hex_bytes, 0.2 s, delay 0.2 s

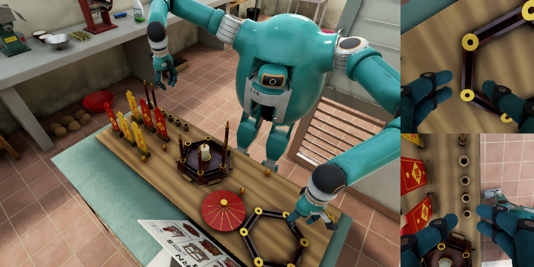R -157 534 856, 4 100 5, 65 -6 76, 22, tips 0 -20 145, 12 19 146, -12 19 147. L 300 692 308, 1 100 1, -94 1 -33, 36, tips 0 27 145, 12 -26 147, -12 -26 147. Base. Camera 776, -2 70 71, 100 2 0

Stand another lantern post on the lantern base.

A2F813834800800800D42800800800800800800800800800800800800800800800B75800800800800800800800800800800800800
